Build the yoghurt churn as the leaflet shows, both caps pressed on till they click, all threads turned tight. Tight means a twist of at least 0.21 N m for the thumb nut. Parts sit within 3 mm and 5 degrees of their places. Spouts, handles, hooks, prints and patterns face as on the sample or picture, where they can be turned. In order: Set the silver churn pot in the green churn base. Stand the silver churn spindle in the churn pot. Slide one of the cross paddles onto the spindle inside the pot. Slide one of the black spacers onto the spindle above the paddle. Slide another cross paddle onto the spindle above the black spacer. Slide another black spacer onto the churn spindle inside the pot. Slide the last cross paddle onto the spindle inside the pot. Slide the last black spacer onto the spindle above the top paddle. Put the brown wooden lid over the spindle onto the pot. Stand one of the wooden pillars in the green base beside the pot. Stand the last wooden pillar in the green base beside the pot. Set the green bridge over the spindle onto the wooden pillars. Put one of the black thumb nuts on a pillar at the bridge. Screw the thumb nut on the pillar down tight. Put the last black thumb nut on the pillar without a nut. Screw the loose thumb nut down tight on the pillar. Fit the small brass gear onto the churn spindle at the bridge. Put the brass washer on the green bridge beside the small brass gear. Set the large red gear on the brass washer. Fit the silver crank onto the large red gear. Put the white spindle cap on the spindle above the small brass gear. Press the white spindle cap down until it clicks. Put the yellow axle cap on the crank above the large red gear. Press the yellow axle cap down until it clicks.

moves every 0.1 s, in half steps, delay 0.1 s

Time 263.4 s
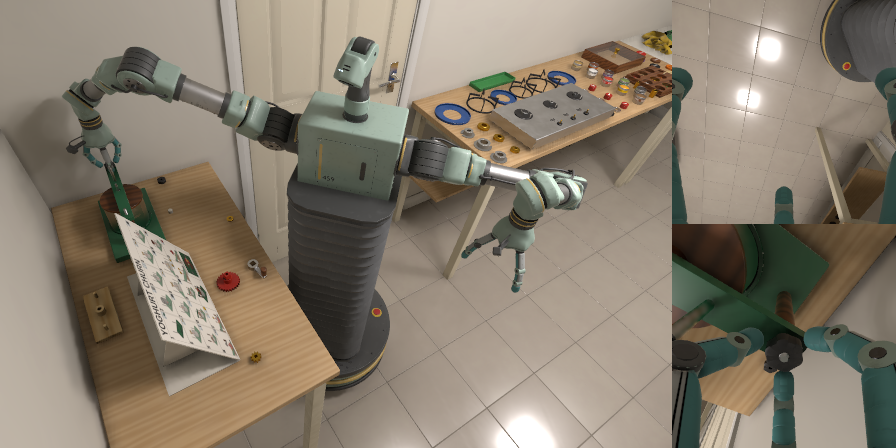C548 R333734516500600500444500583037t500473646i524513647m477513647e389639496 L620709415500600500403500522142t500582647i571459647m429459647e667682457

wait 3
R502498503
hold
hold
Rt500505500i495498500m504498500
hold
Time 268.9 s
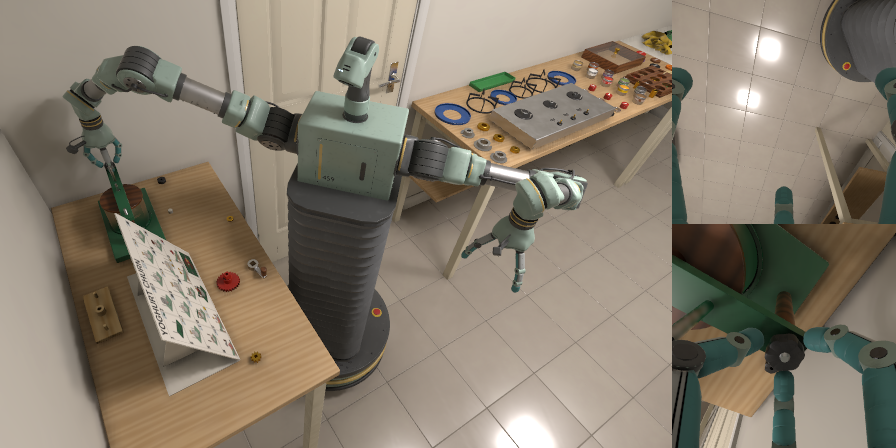C548 R333735516500600500445500583037t500473646i523513646m477513646e389639496 L620709415500600500403500522142t500582647i571459647m429459647e667682457

R501498502
Rt500502500i498499500m501499500
Rt500504500i496498500m503498500
hold
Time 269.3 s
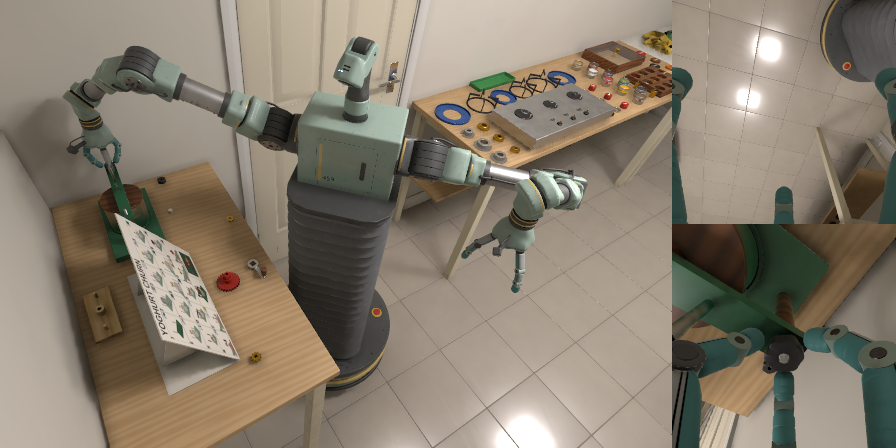C548 R333735516500600500444500583036t500474646i523513646m478513646e389639497 L620709415500600500403500522142t500582647i571459647m429459647e667682457

Rt500504500i496498500m503498500
Rt500504500i496498500m503498500
Rt500504500i500501500m504498500
Rt500503499i495497498m505497498
Rt500508496i488493494m512494494
R501498502500502500500t500509495i486491493m513493493
R501498502500516500500t500508496i488493494m511494494
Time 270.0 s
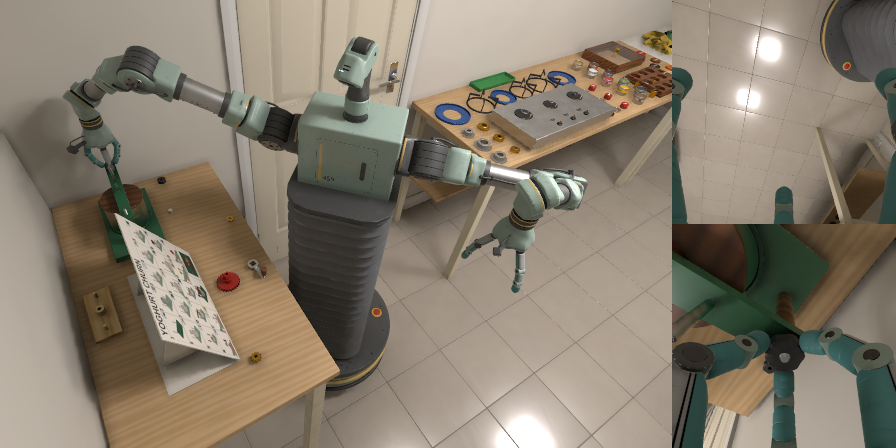C548 R333735516500600500444500583028t500479646i519511646m481511646e389639497 L620709415500600500403500522142t500582647i571459647m429459647e667682457

R501496502500534500500m511494495
R501496502500568500500e496514465
R501496502500598500500m510494495
R501496502500620500500
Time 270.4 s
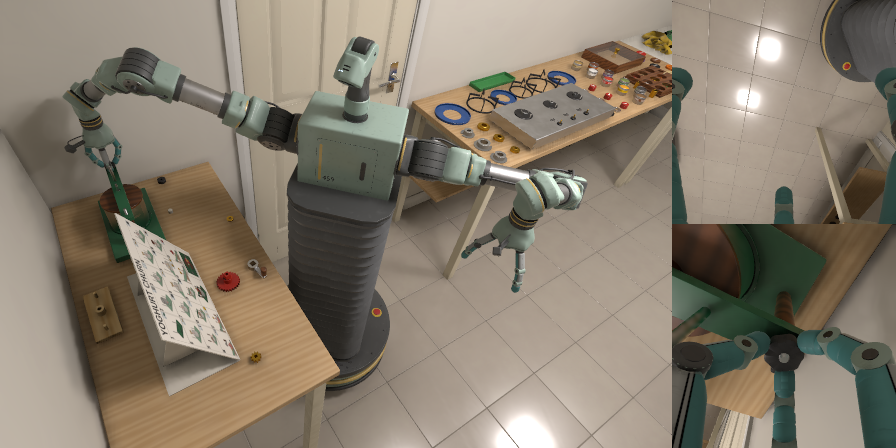C548 R333735516500600500457500591026t500479646i519510646m482511646e389640495 L620709415500600500403500522142t500582647i571459647m429459647e667682457

R503496501500628500500
R503496501500632500500
R501496502500632500500t500509496i487494494m511492494
R501496502500632500500
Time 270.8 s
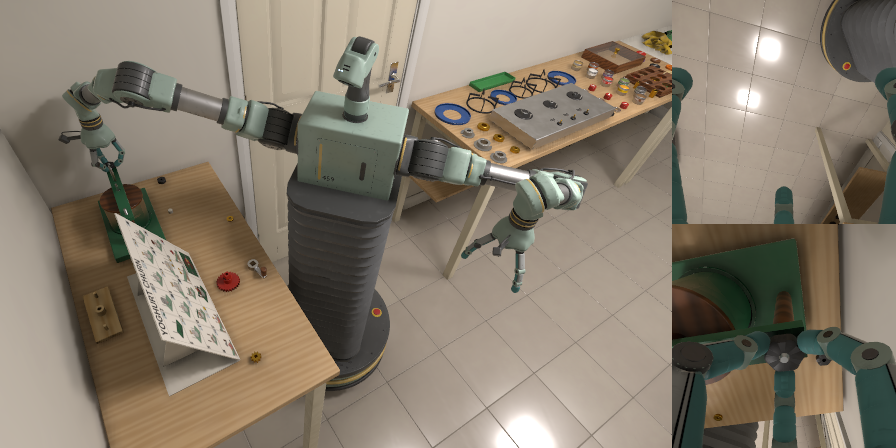C548 R333735516500600500525500597026t500479646i519510646m482511646e388644487 L620709415500600500403500522142t500582647i571459647m429459647e667682457

R501496502500630500500i486494493
R503496501501598502500t500510496
R503496501500558500500m511492494
hold
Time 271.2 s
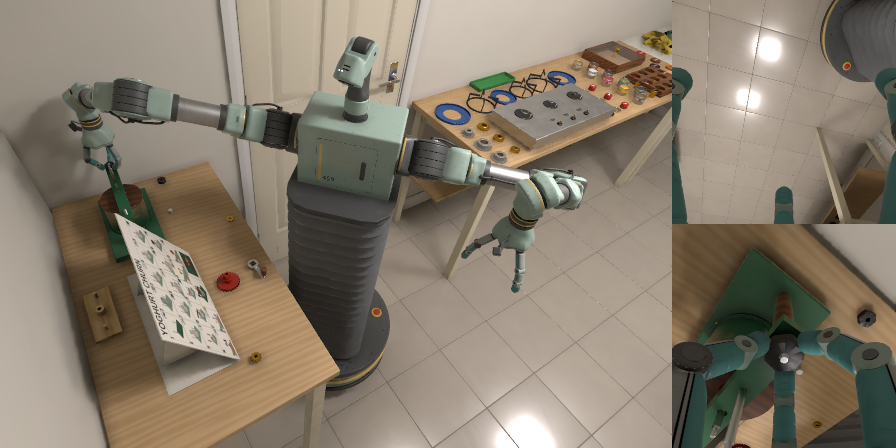C548 R332735516500600500582500557026t500479646i519510646m482511646e387651480 L620709415500600500403500522142t500582647i571459647m429459647e667682457

hold
Ri485493493m512491494
hold
Rt500511495i484493492m513491493
hold
Rm513490493
Ri483493492
Rt500512495m514490492
hold
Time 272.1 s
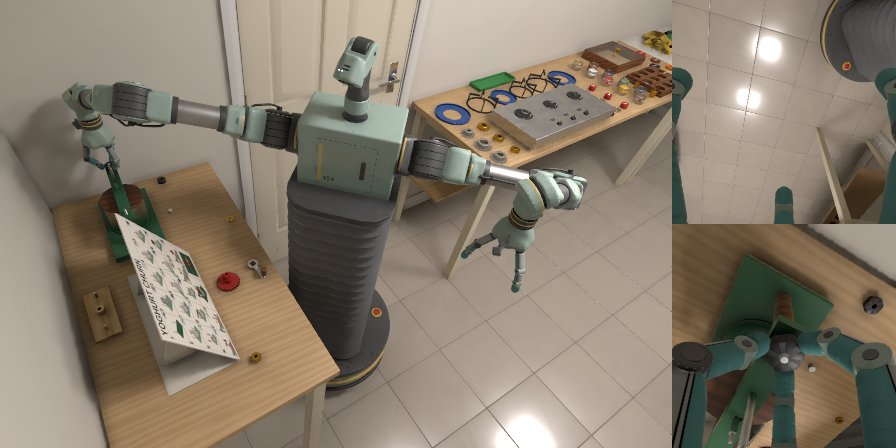C548 R333735516500600500587500549026t500479646i518510646m482510646e387651480 L620709415500600500403500522142t500582647i571459647m429459647e667682457

hold
Rt500507497i489495495m509494496
Rt500501499i498499499m502499499
Rt500499500i501501500m499501500
Rt500498500i502501500m498501500
R503496501t500497500i502502500m497501500
Ri501501500
hold
Ri501501500
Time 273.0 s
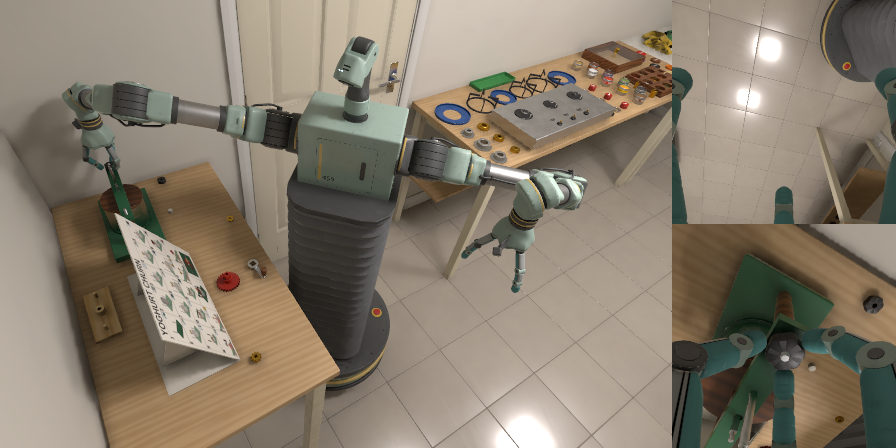C548 R333734516500600500587500549033t500475646i522512646m479512646e387651479 L620709415500600500403500522142t500582647i571459647m429459647e667682457

R501498502501494502500t500499500m499501500
R501498502501476502500t500498500m498501500
R501496502500450500500t500498501m498501501
R502496503500416500500i501501501
R502496503500390500500
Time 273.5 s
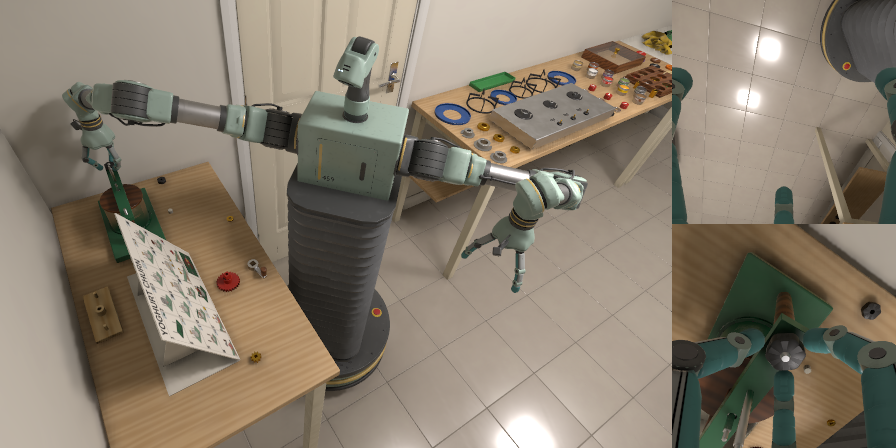C548 R333735516500600500582500558036t500474646i522513646m477513646e387650480 L620709415500600500403500522142t500582647i571459647m429459647e667682457

R502498503500374500500
R503498501500370500500
R503498501500368500500
R500496500500368500500
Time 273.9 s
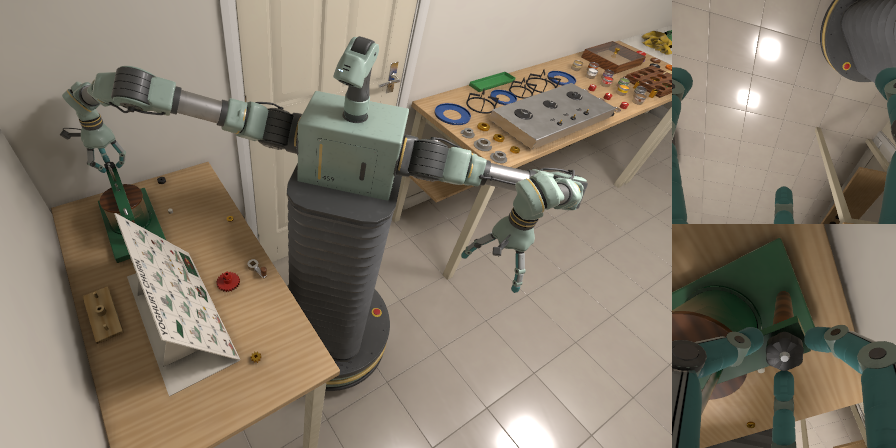C548 R333735516500600500530500595038t500473647i523514647m476514647e388645486 L620709415500600500403500522142t500582647i571459647m429459647e667682457

R501496502500368500500
R501496502500384500500
R501498502500422500500
hold
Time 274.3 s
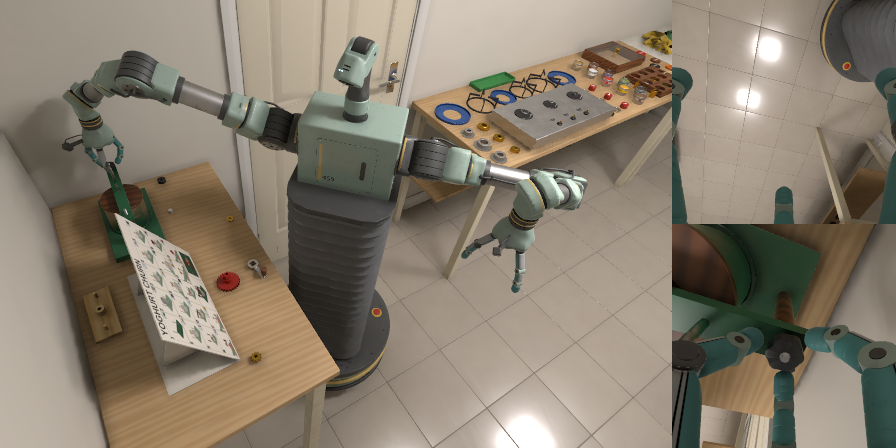C548 R333734516500600500459500591038t500473647i523514647m476514647e389640494 L620709415500600500403500522142t500582647i571459647m429459647e667682457

hold
hold
hold
hold
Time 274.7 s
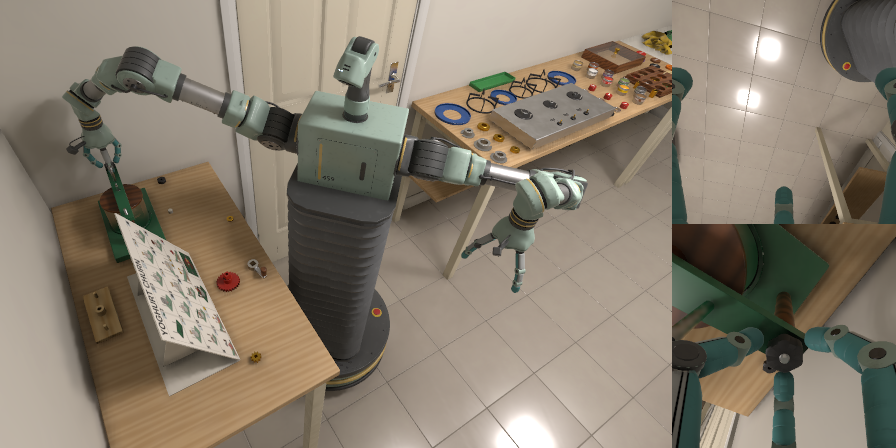C548 R333735516500600500444500583038t500473647i523514647m476514647e389639496 L620709415500600500403500522142t500582647i571459647m429459647e667682457

hold
hold
R502498503
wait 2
Rt500505500i495497500m505497500
hold
Rt500506500i495497500m505497500
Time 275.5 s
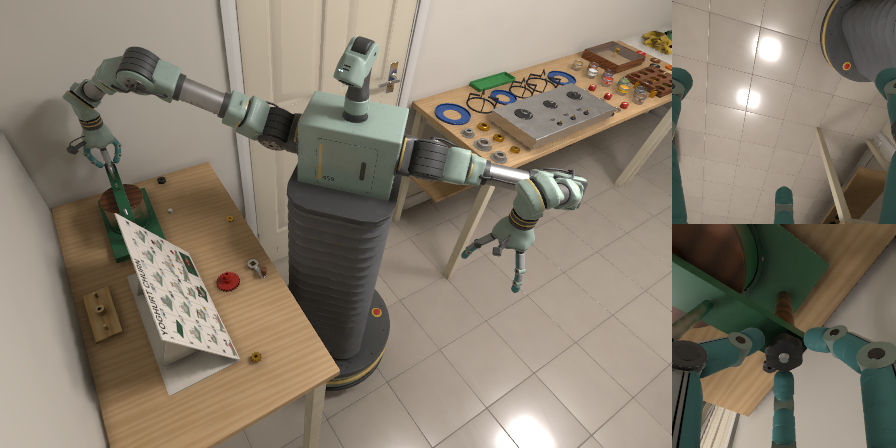C548 R333735516500600500444500583034t500475647i522513647m478513647e389639496 L620709415500600500403500522142t500582647i571459647m429459647e667682457

Rt500506500i494497500m505497500
Rt500502499i496498498m503498498
Rt500507497i490494495m510494495
Rt500512494i484490491m517491491
Rt500515493i481489489m519490490
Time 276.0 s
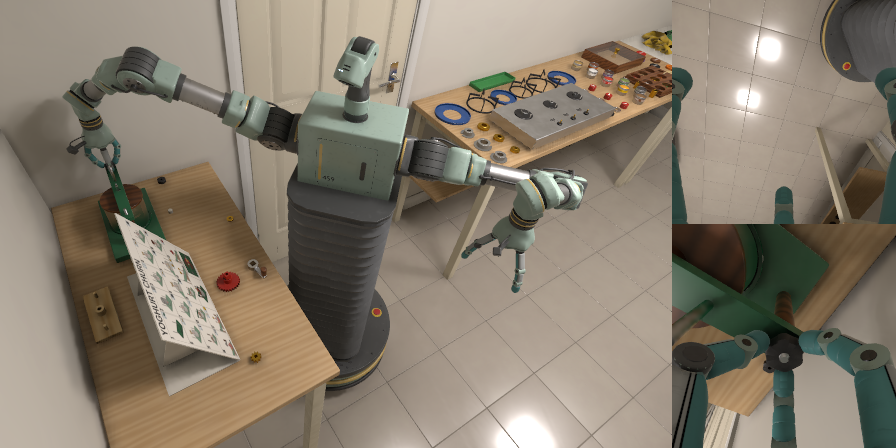C548 R333735516500600500444500583027t500479647i518511647m481511647e389639496 L620709415500600500403500522142t500582647i571459647m429459647e667682457

R501496502500506500500i482489490
R501496502500524500500
R501496502500550500500t500513494
R501496502498584501500m517490491
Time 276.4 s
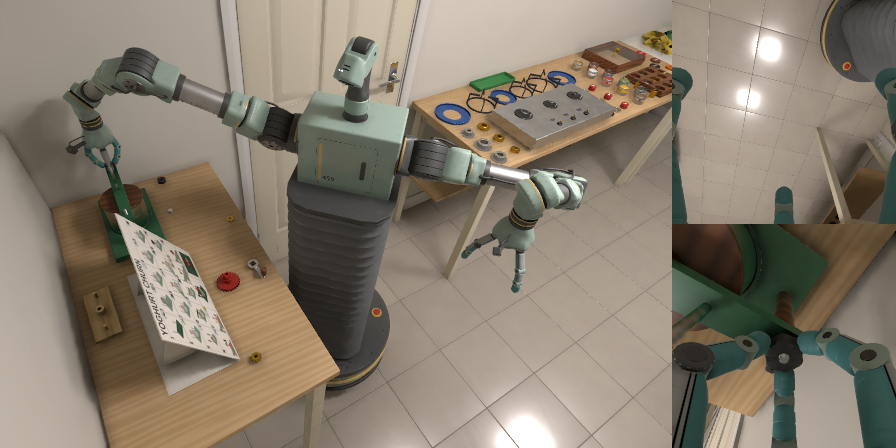C548 R333735516500600500450500586026t500479646i518510647m482511646e389640496 L620709415500600500403500522142t500582647i571459647m429459647e667682457

R501496502498608501500
R503496501500624500500
R503496501500630500500
R501496502500632500500i481492490m516489491
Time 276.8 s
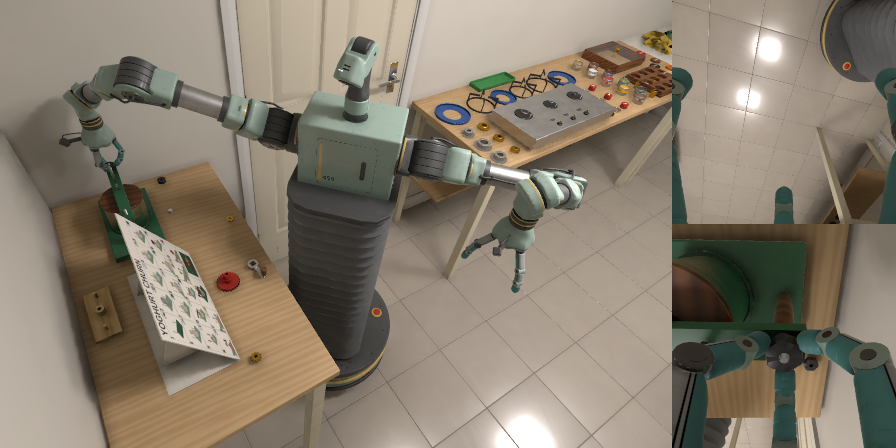C548 R333735516500600500506500600026t500479646i519509647m483511646e388642490 L620709415500600500403500522142t500582647i571459647m429459647e667682457

R501496502500632500500
R501496502500632500500
R501496502500618500500
R503496501500580500500
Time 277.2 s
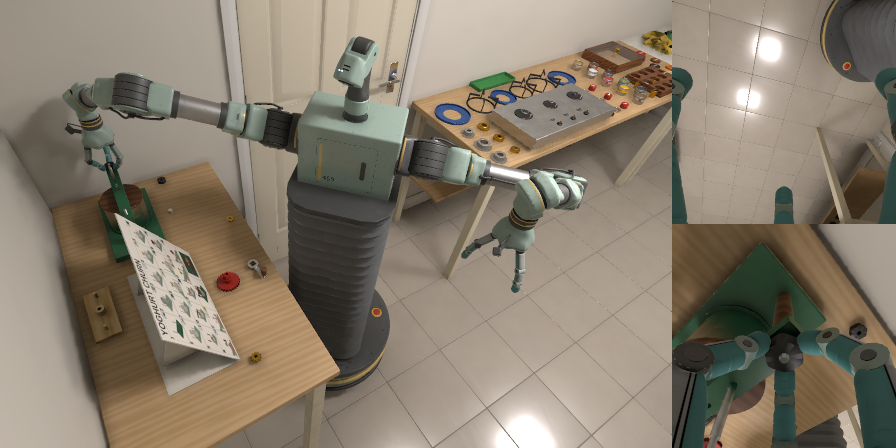C548 R333735516500600500572500569025t500479646i518510647m482511646e387648483 L620709415500600500403500522142t500582647i571459647m429459647e667682457

hold
hold
Rm515488491
hold
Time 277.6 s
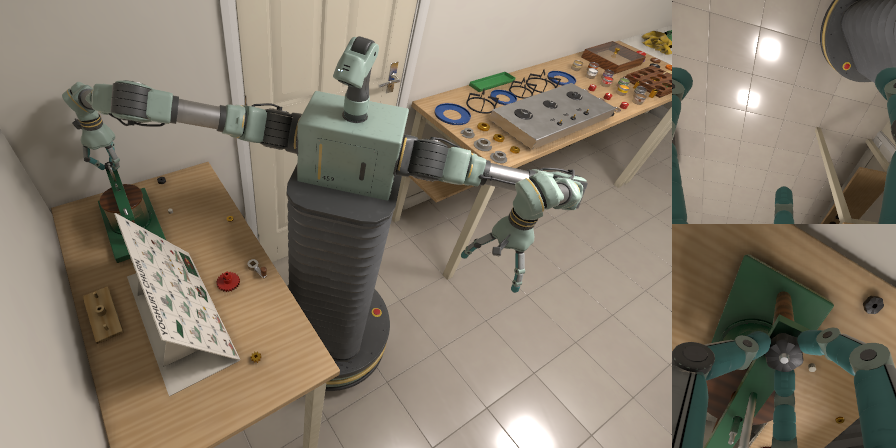C548 R333735516500600500588500548025t500479646i518510647m483511646e387651480 L620709415500600500403500522142t500582647i571459647m429459647e667682457

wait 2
Rt500508497i488495495m510493495
Rt500501499i498499499m502499499
Rt500499500i501501500m499501500
Rt500498500i502501500m498501500
Rt500497500i502502500m497501500
Rt500496500i503502500m497501500
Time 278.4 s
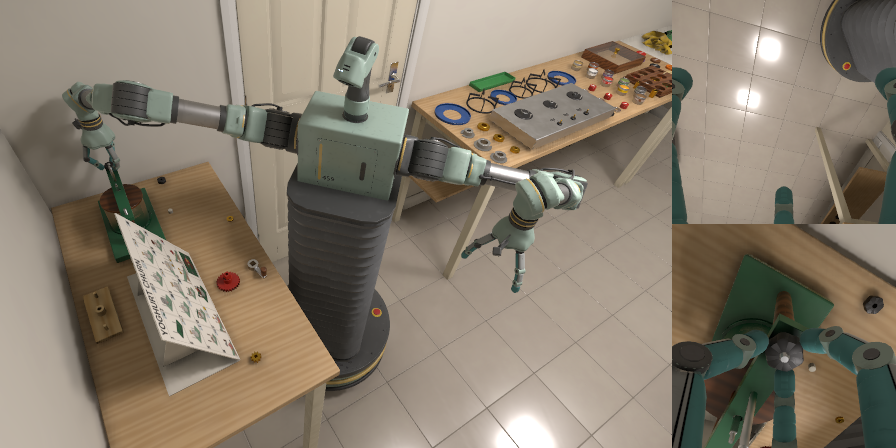C548 R333735516500600500587500549030t500477647i521511647m481512647e387651480 L620709415500600500403500522142t500582647i571459647m429459647e667682457

hold
Rm498501500
Rm498501500
hold
R501498502501494502500
R501498502501476502500
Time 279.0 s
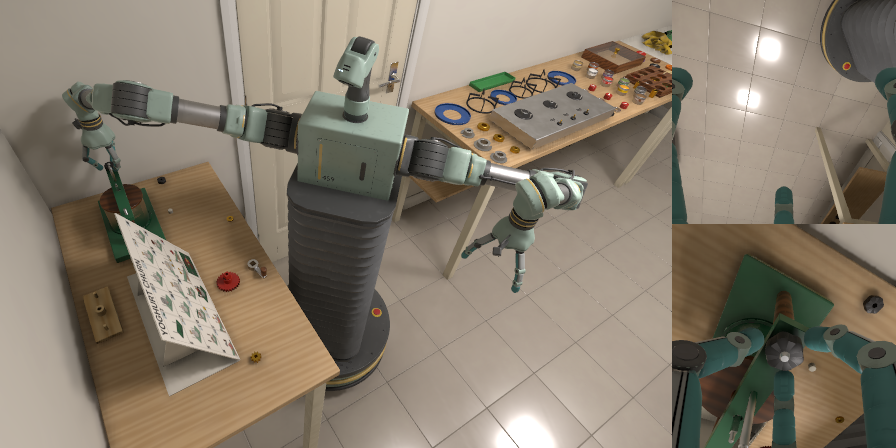C548 R333735516500600500587500549037t500473647i523513647m477513647e387651480 L620709415500600500403500522142t500582647i571459647m429459647e667682457

R501498502500450500500
R502496503500416500500
R502498503500390500500
R502496503500374500500
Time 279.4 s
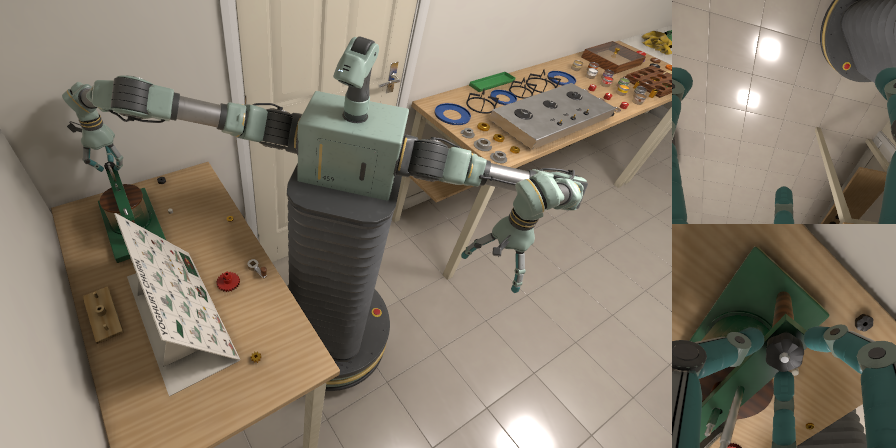C548 R333735516500600500569500572038t500473647i524513647m477513647e387649481 L620709415500600500403500522142t500582647i571459647m429459647e667682457

R501498502500370500500
R501496502500368500500
R500496500500368500500e505474541
R501496502500368500500
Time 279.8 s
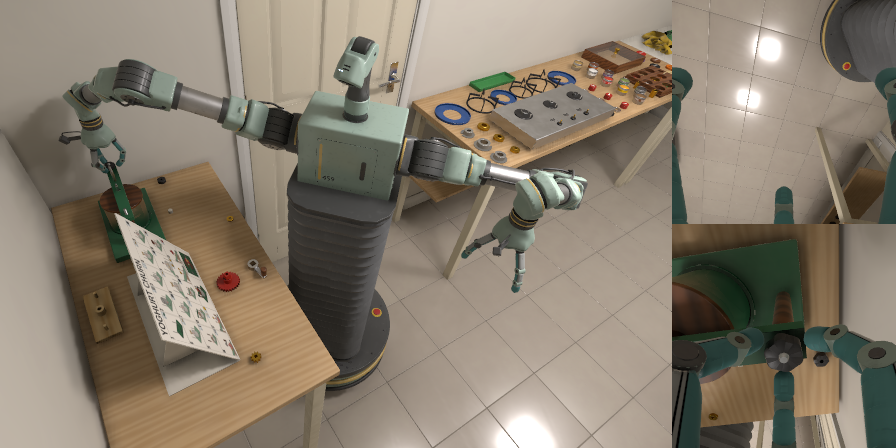C548 R333735516500600500503500600038t500473647i524513647m477513647e388643488 L620709415500600500403500522142t500582647i571459647m429459647e667682457

R503498501500384500500
R503498501500422500500
R503498501500460500500
hold
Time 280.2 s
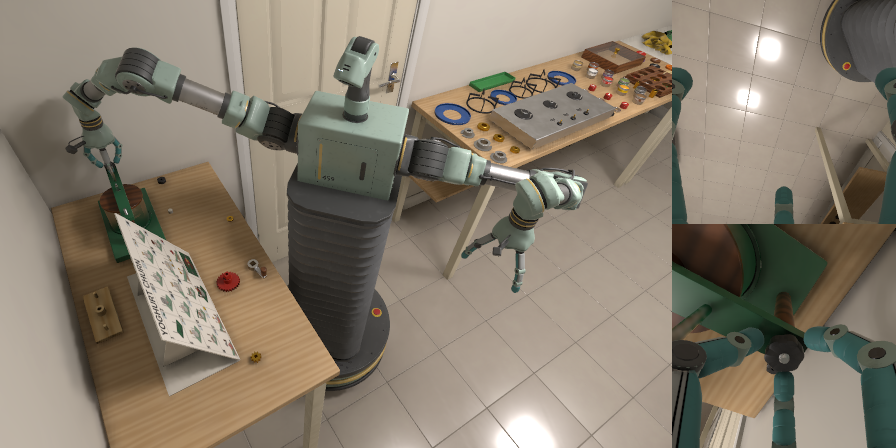C548 R333735516500600500446500584038t500473647i524513647m477513647e389639495 L620709415500600500403500522142t500582647i571459647m429459647e667682457

hold
hold
Rt500503500i497498500m502499500
Rt500505500i494497500m504497500
Rt500505500
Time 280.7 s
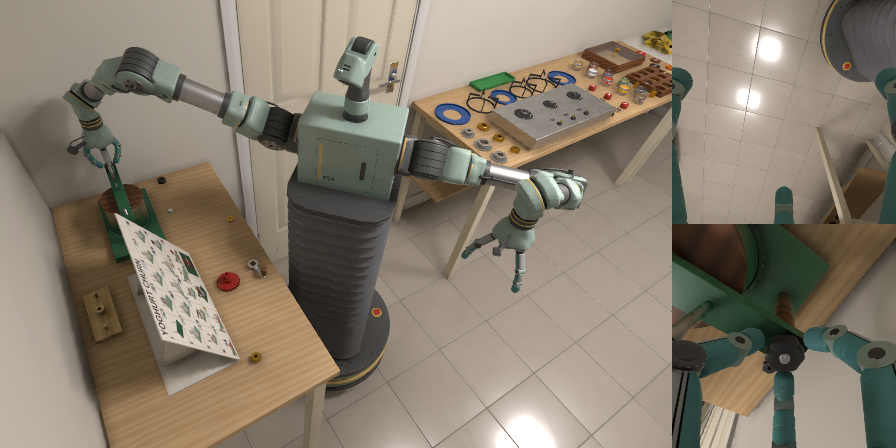C548 R333735516500600500444500583036t500475647i523513647m477513647e389639496 L620709415500600500403500522142t500582647i571459647m429459647e667682457

Rt500505500i494497499m504497500
Rt500505500i499499499m502499500
Rt500504498i493496496m506497497
Rt500509496i486492493m513493494
Rt500511494i482490491m516491491
R502496503500502500500t500509496i486492494m513493494
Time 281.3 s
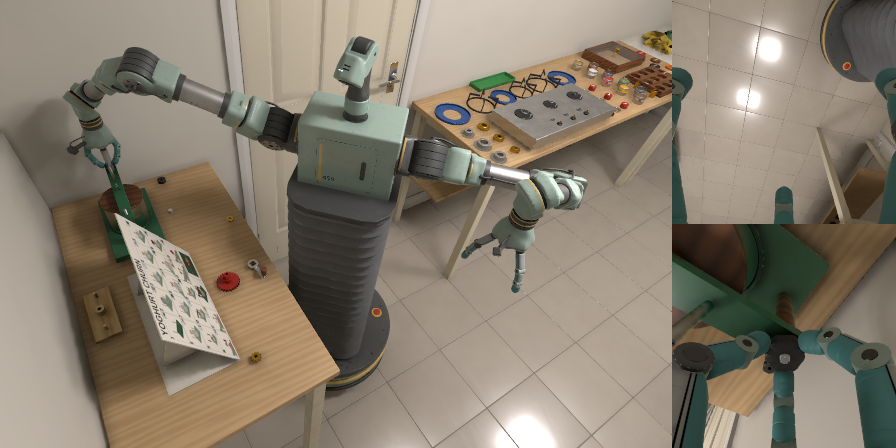C548 R333735516500600500444500583027t500479646i519510647m481511646e389639496 L620709415500600500403500522142t500582647i571459647m429459647e667682457

R502496503500516500500i486493494
R502496503500536500500
R502496503500568500500
R501496502500598500500
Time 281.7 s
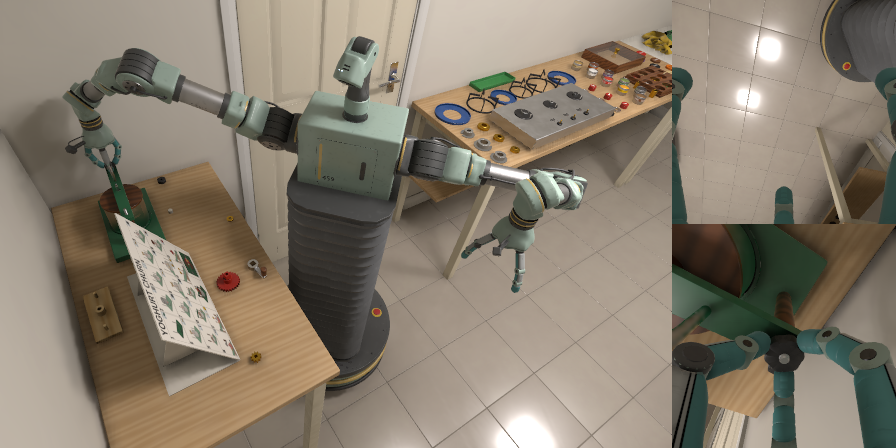C548 R333735516500600500453500588026t500479646i519509647m481511646e389640495 L620709415500600500403500522142t500582647i571459647m429459647e667682457

R501496502500618500500
R501496502500628500500t500510496i484494493
R503496501500630500500t500509496i485495493m511493494
R504496502500632500500
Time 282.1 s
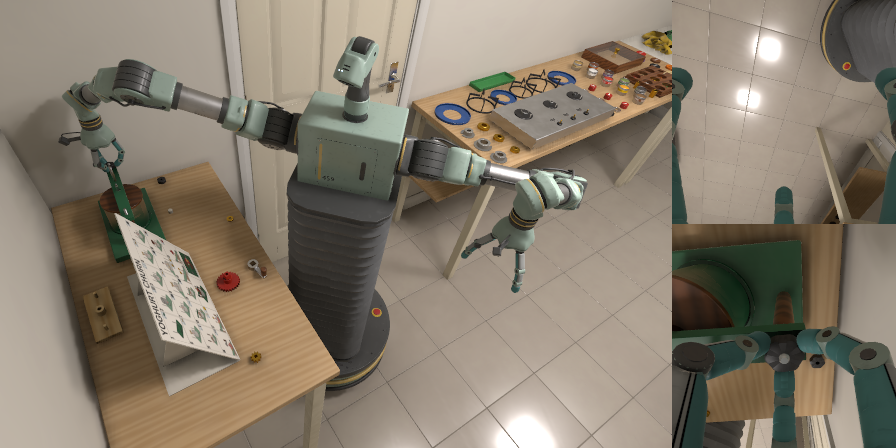C548 R332735516500600500516500599026t500479646i519509647m482511646e388643489 L620709415500600500403500522142t500582647i571459647m429459647e667682457

R504498502500632500500
R504496502500630500500
R503496501501600502500t500510496i483494493m513492494
R503496501t500512495i482493492m514491493
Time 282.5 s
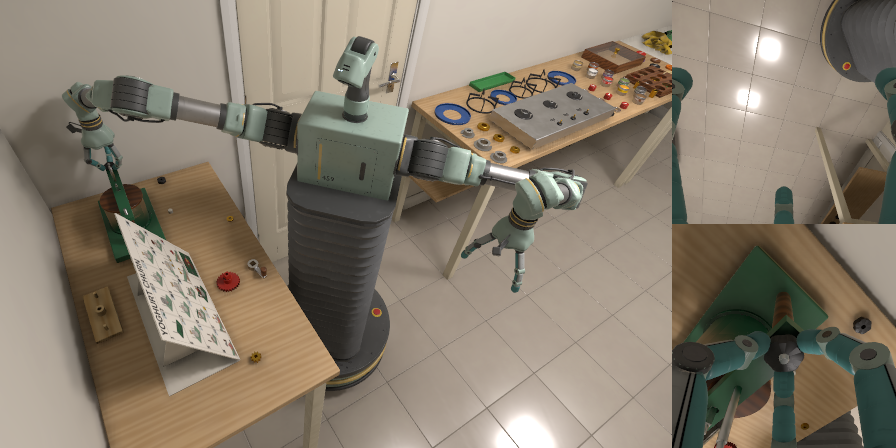C548 R332735516501600500578499563026t500479646i519509646m481511646e387649482 L620709415500600500403500522142t500582647i571459647m429459647e667682457

Ri483494492
R503496501498506501500t500509496i485495494m511493495
hold
hold
